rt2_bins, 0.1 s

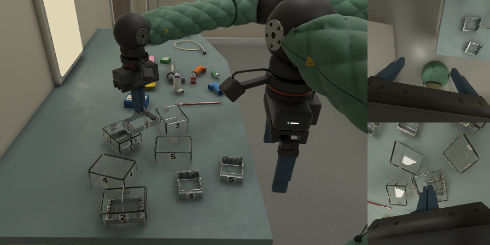R 946 -37 165, 0 0 -100, 69 73 0, 1. L 640 277 280, 0 0 -100, 0 -100 0, 110. Camera 744 686 615, 9 -82 -56, -99 -11 0

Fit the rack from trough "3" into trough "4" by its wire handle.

0 133 139 128 128 129 107 255 128 128 128 128 128 128 0
